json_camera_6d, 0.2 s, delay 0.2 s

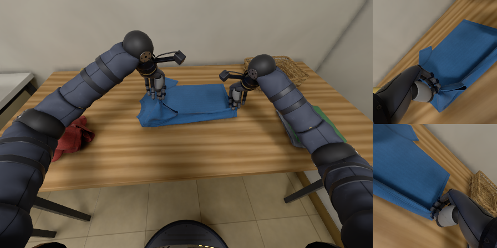R 198 -72 638, 1 79 61, -7 -61 79, 0, tips 15 43 123, 20 56 125, 5 53 124, -12 49 122, -28 52 109. L -101 -102 576, -1 79 62, -6 62 -78, 0, tips 15 -47 121, 24 -53 124, 6 -55 126, -12 -49 122, -27 -52 109. Base. Head 0 50. Camera 498, 0 -64 -77
{"right": {"position": [0.198, -0.072, 0.638], "rotation": [-0.997, 0.054, -0.049, -0.072, -0.608, 0.791], "gripper": 0.000, "thumb": [0.015, 0.043, 0.123], "index": [0.020, 0.056, 0.125], "middle": [0.005, 0.053, 0.124], "ring": [-0.012, 0.049, 0.122], "little": [-0.028, 0.052, 0.109]}, "left": {"position": [-0.101, -0.102, 0.576], "rotation": [0.998, 0.045, -0.037, -0.057, 0.617, -0.785], "gripper": 0.000, "thumb": [0.015, -0.047, 0.121], "index": [0.024, -0.053, 0.124], "middle": [0.006, -0.055, 0.126], "ring": [-0.012, -0.049, 0.122], "little": [-0.027, -0.052, 0.109]}, "base": [0.000, 0.000, 0.000], "head": [-0.001, 0.871]}

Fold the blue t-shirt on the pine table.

{"right": {"position": [0.198, -0.085, 0.648], "rotation": [-0.997, 0.056, -0.048, -0.071, -0.575, 0.815], "gripper": 0.000, "thumb": [0.021, 0.078, 0.102], "index": [0.020, 0.033, 0.115], "middle": [0.005, 0.044, 0.119], "ring": [-0.012, 0.049, 0.122], "little": [-0.028, 0.052, 0.109]}, "left": {"position": [-0.105, -0.133, 0.609], "rotation": [1.000, 0.023, -0.013, -0.025, 0.582, -0.813], "gripper": 0.000, "thumb": [0.020, -0.077, 0.102], "index": [0.019, -0.035, 0.115], "middle": [0.005, -0.043, 0.120], "ring": [-0.012, -0.050, 0.122], "little": [-0.027, -0.052, 0.109]}, "base": [0.000, 0.000, 0.000], "head": [-0.002, 0.871]}
